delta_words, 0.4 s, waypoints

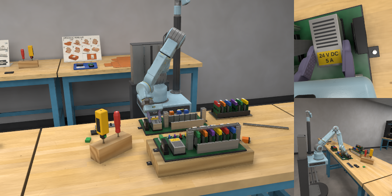R 9 638 1436, 15 76 -63, -98 1 -22, 47. Base. Camera 686, -1 33 94, 100 2 0

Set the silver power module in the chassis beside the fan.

R down 4 away 1 tipaway 0 close 9
